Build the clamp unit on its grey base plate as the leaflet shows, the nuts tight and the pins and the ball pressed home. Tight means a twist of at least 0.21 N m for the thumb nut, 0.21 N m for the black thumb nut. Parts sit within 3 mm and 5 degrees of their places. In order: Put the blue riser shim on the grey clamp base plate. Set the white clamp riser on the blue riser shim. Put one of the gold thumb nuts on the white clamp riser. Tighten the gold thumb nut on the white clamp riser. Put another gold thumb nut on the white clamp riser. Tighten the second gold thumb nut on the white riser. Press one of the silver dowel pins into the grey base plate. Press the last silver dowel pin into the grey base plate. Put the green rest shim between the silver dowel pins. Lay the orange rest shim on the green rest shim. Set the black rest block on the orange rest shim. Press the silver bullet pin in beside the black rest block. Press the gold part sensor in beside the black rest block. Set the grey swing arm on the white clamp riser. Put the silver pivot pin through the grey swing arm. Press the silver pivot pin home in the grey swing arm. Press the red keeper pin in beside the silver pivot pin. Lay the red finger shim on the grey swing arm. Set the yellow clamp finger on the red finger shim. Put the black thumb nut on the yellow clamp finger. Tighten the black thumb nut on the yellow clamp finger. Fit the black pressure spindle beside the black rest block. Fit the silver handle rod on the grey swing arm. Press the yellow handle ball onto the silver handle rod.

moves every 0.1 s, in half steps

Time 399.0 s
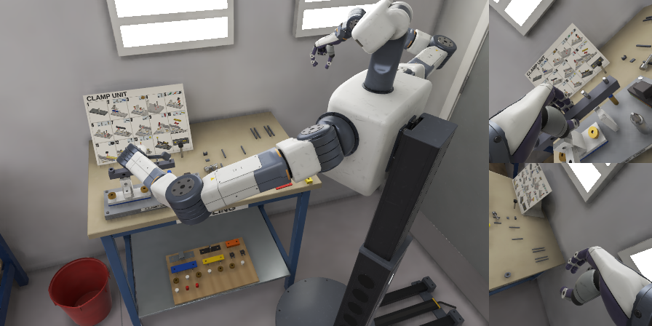C539 R585657608500600501415500553036t515521624i524572625m506572625r490540566l478539559e683629575 L412714504489596525519526405014t515469625i521439626m504440625r488442621l473444609e472658408

L502498498504500500500
L504500500
L504498496
hold
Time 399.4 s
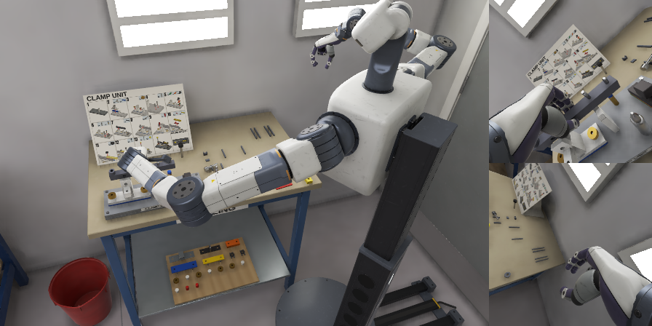C539 R585657609500600501415500553036t515521624i524572625m506572625r490540566l478539559e683629575 L412715505489596526519528406014t515469625i521439626m504440625r488442621l473444609e473659408

L503492492
L505492494
L504494496492500499500
L502496502484500496500
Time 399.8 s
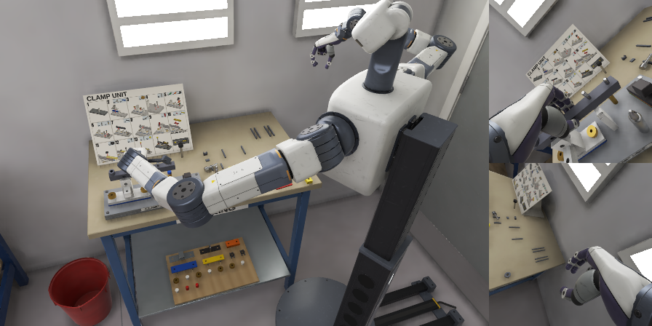C539 R585657608500600501415500553036t515521624i524572625m506572625r490540566l478539559e683629575 L413716504489596525519527405014t515469625i521439626m504440625r487441621l473444609e473659408

L499498506481500494500
L499500506479500494500
L499502506481500494500t502468487i499520492r500503499
L500500504485500494500
